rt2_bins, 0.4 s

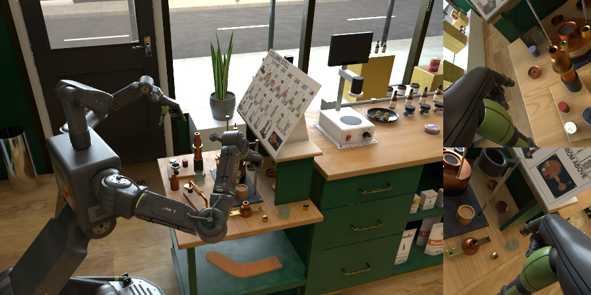R 523 -275 258, 0 -1 -100, 96 26 0, 72, tips 15 -12 123, 15 106 124, 6 44 75, -10 40 67, -21 39 59. L 522 281 258, 0 0 -100, -97 26 0, 72, tips 15 12 123, 16 -106 124, 6 -44 75, -10 -40 66, -21 -39 60. Base. Camera -249 -1200 1074, 50 70 -50, 81 -58 -1

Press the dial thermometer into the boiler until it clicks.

0 126 127 129 128 127 128 64 128 128 128 128 128 128 128 128 128 128 128 128 128 128 128 126 127 129 128 127 128 64 128 128 128 128 128 128 128 128 128 128 128 128 128 128 128 138 132 128
